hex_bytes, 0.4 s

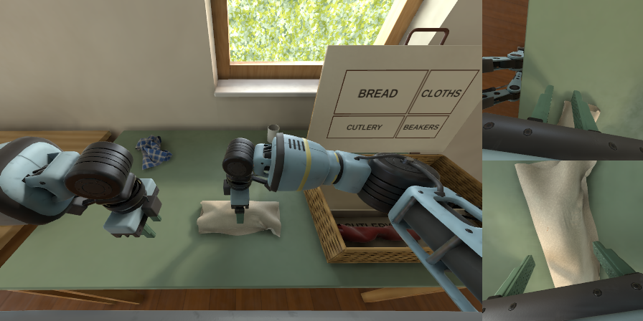R -3 466 267, 0 100 -1, 1 -1 -100, 94. L -221 401 171, 0 100 0, -1 0 100, 30. Base. Head 0 45. Camera 529, 0 70 71, 100 0 0

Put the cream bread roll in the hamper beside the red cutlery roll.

8057F98E7800800800247800800800800800800B97800800800800800
